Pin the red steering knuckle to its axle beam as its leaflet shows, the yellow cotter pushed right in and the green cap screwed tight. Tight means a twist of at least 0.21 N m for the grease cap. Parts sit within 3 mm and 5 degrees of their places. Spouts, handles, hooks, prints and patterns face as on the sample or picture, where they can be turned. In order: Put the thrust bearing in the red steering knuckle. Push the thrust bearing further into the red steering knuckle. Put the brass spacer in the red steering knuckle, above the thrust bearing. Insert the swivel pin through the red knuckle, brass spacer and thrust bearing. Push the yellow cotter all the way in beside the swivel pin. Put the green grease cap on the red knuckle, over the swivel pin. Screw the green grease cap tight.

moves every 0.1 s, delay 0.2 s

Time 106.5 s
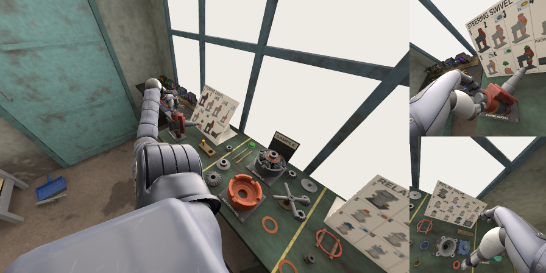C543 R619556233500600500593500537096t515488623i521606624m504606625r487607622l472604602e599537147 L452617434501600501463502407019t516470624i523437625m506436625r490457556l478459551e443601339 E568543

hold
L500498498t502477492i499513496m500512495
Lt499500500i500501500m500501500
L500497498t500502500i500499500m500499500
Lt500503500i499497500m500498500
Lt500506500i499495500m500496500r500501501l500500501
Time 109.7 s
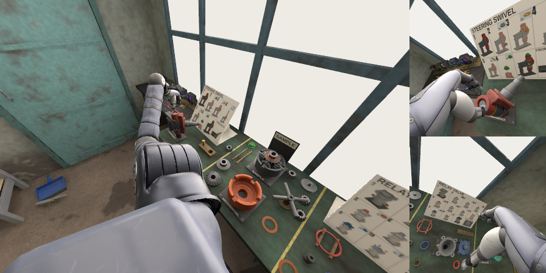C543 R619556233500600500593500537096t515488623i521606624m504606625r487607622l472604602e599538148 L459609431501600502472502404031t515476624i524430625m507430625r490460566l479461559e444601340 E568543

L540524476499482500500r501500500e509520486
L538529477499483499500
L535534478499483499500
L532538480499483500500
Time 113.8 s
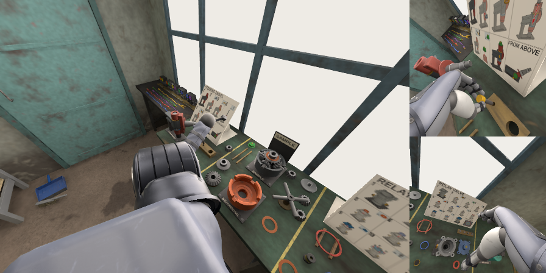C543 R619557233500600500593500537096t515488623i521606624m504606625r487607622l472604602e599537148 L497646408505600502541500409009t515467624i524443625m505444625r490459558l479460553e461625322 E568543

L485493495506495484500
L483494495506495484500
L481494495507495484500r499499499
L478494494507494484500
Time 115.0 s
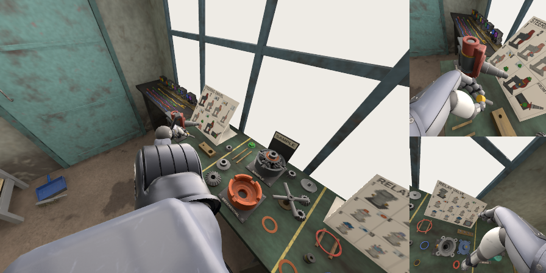C543 R619557233500600500593500537096t515488623i521606624m504606625r487607622l472604602e599538148 L470638403565568534556486419009t515467624i524443625m505444625r490457556l478458551e454633291 E568543

L452503500507495483500
L451504503506495484500
L453505507506494484500
L456506512506494483500
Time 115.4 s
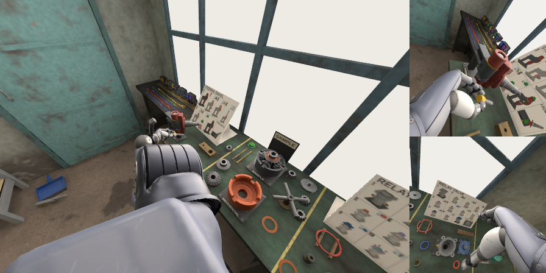C543 R619557233500600500593500537096t515488623i521606624m504606625r487607622l472604602e599538148 L450638403576546545559479422009t515467624i524443625m505444625r490457556l478458551e450631286 E568543

L463508518506495483500
L471508523506495484500t501480493i497512496m501509496
L482508528506494485500
L492508530505495486500
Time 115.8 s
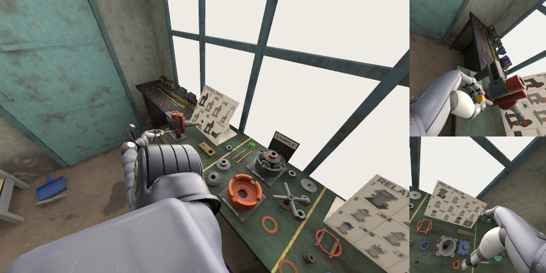C543 R619557233500600500593500537096t515488623i521606624m504606625r487607622l472604602e599538148 L431639408581522554558471424009t515467624i524443625m505444625r490457556l478458551e447629294 E568543

L501506523503497491500
L506502514502498496500
L505500506
hold
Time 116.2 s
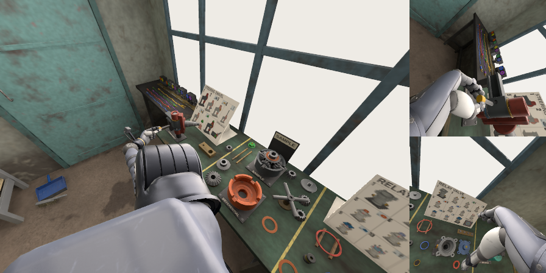C543 R619557233500600500593500537096t515488623i521606624m504606625r487607622l472604602e599538147 L427642420580502560557466425010t514468624i524443626m507443626r490457556l478458551e449627307 E568543

hold
hold
hold
hold
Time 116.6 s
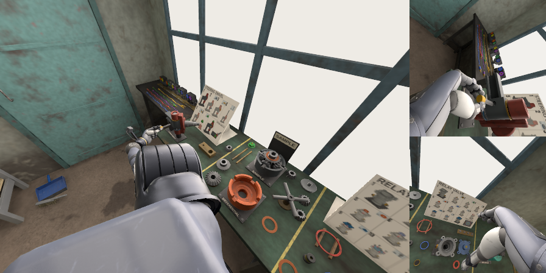C543 R619557233500600500593500537096t515488623i521606624m504606625r487607622l472604602e599538148 L428642421579501561557466426010t514468624i524443626m507443626r490457556l478458551e450627308 E568543

L502499500499498500500
L504498501499497501500
L505498502500497501500
L505498503500497501500
L505499503
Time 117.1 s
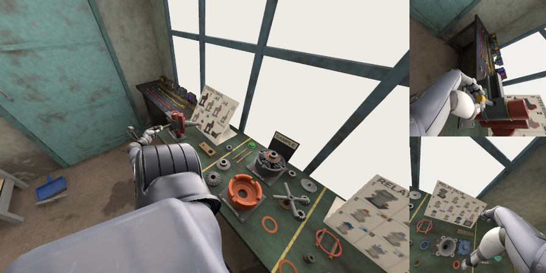C543 R619557233500600500593500537096t515488623i521606624m504606625r487607622l472604602e599538148 L429642422578502563559465427010t514468624i524443626m507443626r490457556l478458551e451628307 E568543

L505500504
L505500504
L507499505
L510499508t503480493m499509495
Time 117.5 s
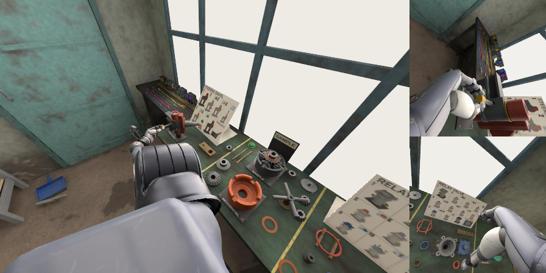C543 R619557233500600500593500537096t515488623i521606624m504606625r487607622l472604602e599538148 L431642423576503565562466429010t514468624i524443626m507443626r490457556l478458551e453629307 E568543

L513499510
L514500511
L514500511
L512500510
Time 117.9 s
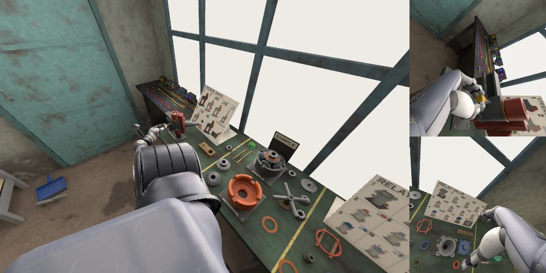C543 R619557233500600500593500537096t515488623i521606624m504606625r487607622l472604602e599538148 L435641427576502565562466429010t514468624i524443626m506443625r490457556l478458551e454629309 E568543

L510500508
L508500506
L506500504
L503500502
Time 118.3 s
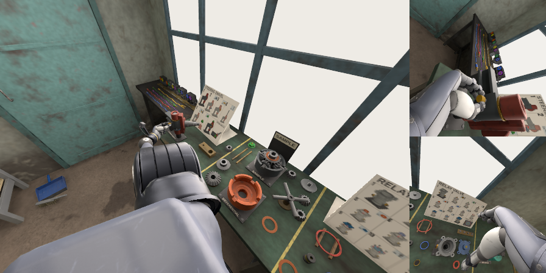C543 R619557233500600500593500537096t515488623i521606624m504606625r487607622l472604602e599538148 L440641431576502565562466429010t514468624i524443626m506443625r490457556l478458551e457629312 E568543

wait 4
L501499501
hold
hold
L502500501t503485495i498509496m500507497
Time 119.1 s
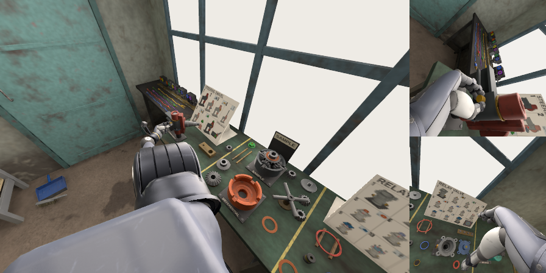C543 R619557233500600500593500537096t515488623i521606624m504606625r487607622l472604602e599538148 L442642432576502565562466429010t514468624i524443626m506443625r490457556l478458551e458629312 E568543

Lt501495499i499503499m500502499
L501500500t500501500i500499500m500499500
Lt500502500i500498500m500498500
Lt500503500i500497500m500497500
Lt500504500i500496500m500496500
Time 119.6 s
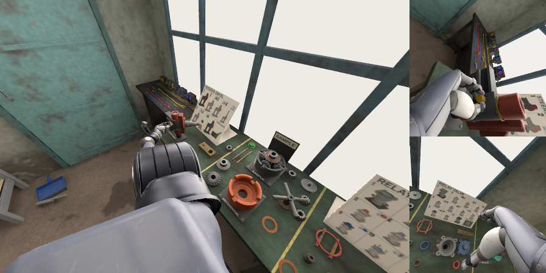C543 R619557233500600500593500537096t515488623i521606624m504606625r487607622l472604602e599538148 L442642432576502565562466429012t514469624i524442626m506442626r490457556l478458551e458629312 E568543

Lt500512500i500486499m500486499r500500503l500501502
Lt501513500i499488500r500501504l501502505
Lt501511500i499492500m500492500r500502507l500501504
Lt501500500r500501504
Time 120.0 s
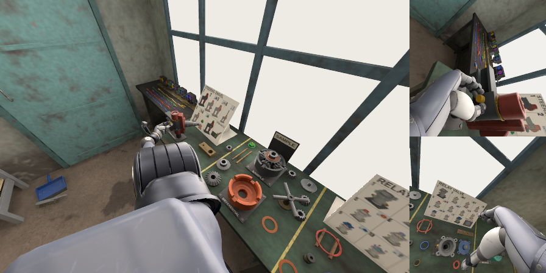C543 R619557233500600500593500537096t515488623i521606624m504606625r487607622l472604602e599538148 L442642432576502565562466429023t514474624i524436626m506436625r490458556l478459551e458629312 E568543

Lr500500504l501501503
Lt500495500r500500502
Lr500500502l501501503
Lr500500502
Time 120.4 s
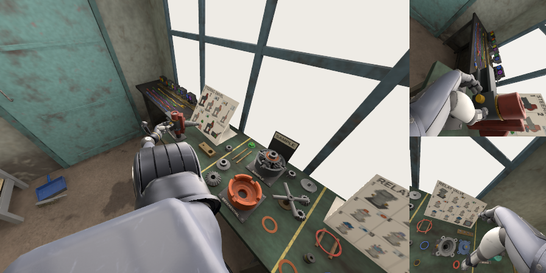C543 R619557233500600500593500537096t515488623i521606624m504606625r487607622l472604602e599538148 L442642432576502565562466429038t515481624i523428626m506428625r490459562l478460556e458629312 E568543

Lr500500502
Ll500500501
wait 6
L495500496
L489500492
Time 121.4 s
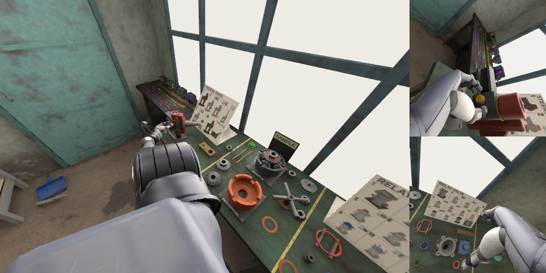C543 R619557233500600500593500537096t515488623i521606624m504606625r487607622l472604602e599538148 L442642432576502565562466429035t515478624i523428626m506428625r490459566l478461560e458629312 E568543

L485499488
L484499485500501500500t500505500i500496500m500496500
L490497481501503502500t500507500i500493500m500493500
L498492477502505505500t500507500
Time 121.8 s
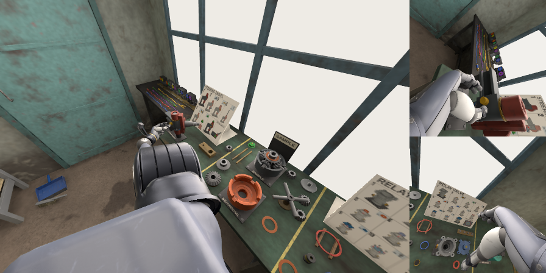C543 R619557233500600500593500537096t515488623i521606624m504606625r487607622l472604602e599538148 L437641428576502565562466429035t515478624i523428626m506428625r490459566l478461560e456629310 E568543

L508487470502508509500e499507474
L516483464503510512500
L521483463504512513500
L525484467504513513500
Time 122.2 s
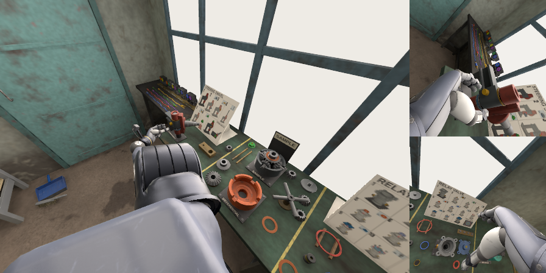C543 R619556233500600500593500537096t515488623i521606624m504606625r487607622l472604602e599537148 L438638417581509558558474423049t515485624i523421626m507421625r490459566l478461560e454630302 E568543

L529487472504513514500
L532489477504513514500
L535490481504513513500
L537491484504513513500
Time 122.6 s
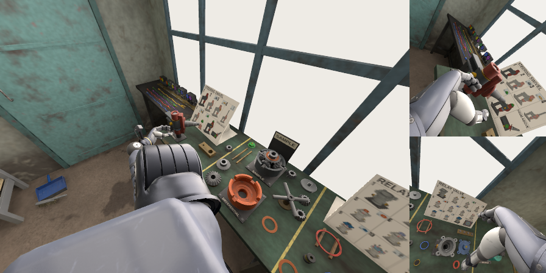C543 R619556233500600500593500537096t515488623i521606624m504606625r487607622l472604602e599537148 L450632402587524543547489412050t515486624i523421626m507421625r490459566l478461560e453632290 E568543

L539493487504512514500
L540495489504512514500
L542496492504513513500
L545497495504513513500
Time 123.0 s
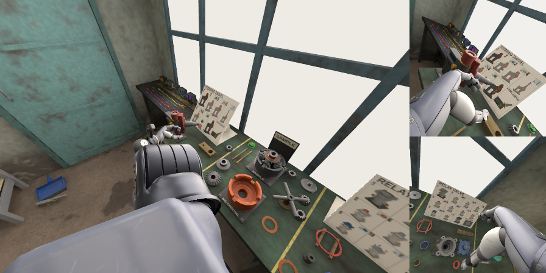C543 R619556233500600500593500537096t515488623i521606624m504606625r487607622l472604602e599537148 L466629395587540529531503405050t515486624i523421626m507421625r490459566l478461560e452632284 E568543

L546498498504512513500e504501509
L547499500504512514500e505501513
L549500501504512514500
L550501502504512514500
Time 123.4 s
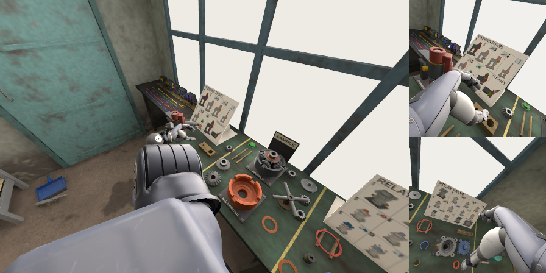C543 R619556233500600500593500537096t515488623i521606624m504606625r487607622l472604602e599538148 L485629393582556516511513401050t515486624i523421626m507421625r490459566l478461560e453633285 E568543

L550502505504512513500
L551504506503512513500
L552505507503512514500
L553506509504512514500
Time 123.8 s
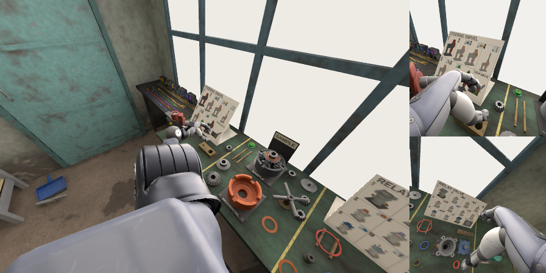C543 R619557233500600500593500537096t515488623i521606624m504606625r487607622l472604602e599538148 L507630393570571506489519402050t515486624i523421626m507421625r490459566l478461560e455633293 E568543

L553507510504512514500
L553508511504512513500e521494537
L552509512504512513500e525492537
L552511512504512514500
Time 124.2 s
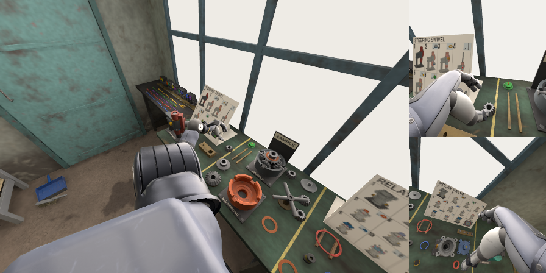C543 R619557233500600500593500537096t515488623i521606624m504606625r487607622l472604602e599538148 L529634397554584499467519408050t515486624i523421626m507421625r490459566l478461560e460631308 E568543

L552513513504512514500
L552514514504512513500
L551516514504512513500
L550518515504512513500
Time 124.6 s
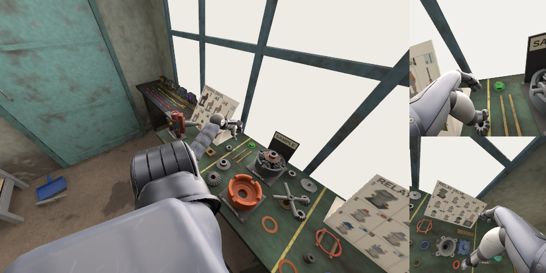C543 R619557233500600500593500537096t515488623i521606624m504606625r487607622l472604602e599538148 L551639402535594495447515417050t515486624i523421626m507421625r490459566l478461560e472626325 E568543

L547521515504512513500
L543524513504512513500
L536528511504511512500
L528529509504510510500
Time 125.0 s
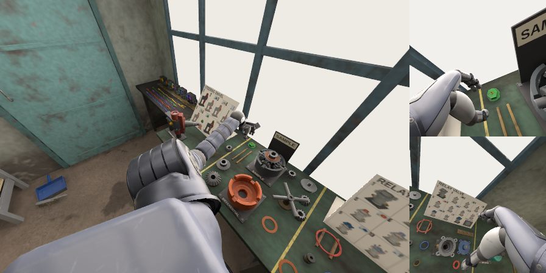C543 R619557233500600500593500537096t515488623i521606624m504606625r487607622l472604602e599538148 L571648409514599496430507429050t515486624i523421626m507421625r490459566l478461560e489617338 E568543

L517525505502507506500
L507518501501503502500
L502510499
hold
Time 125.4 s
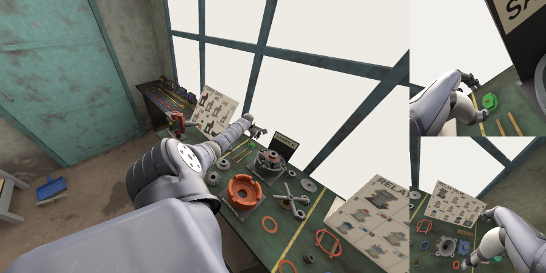C543 R619557233500600500593500537096t515488623i521606624m504606625r487607622l472604602e598538148 L580659412500600499422500438050t515486624i523421626m507421625r490459566l478461560e504609342 E568543

hold
hold
L500505499
L500511500
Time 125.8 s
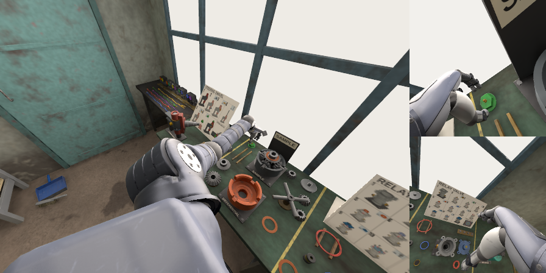C543 R619557233500600500593500537096t515488623i521606624m504606625r487607622l472604602e599538148 L581661412500600500421500438050t515486624i523421626m507421625r490459566l478461560e506609342 E568543

L500514500
L500514500500501500500
L500513500
L500510500t500495500i500504500m500504500
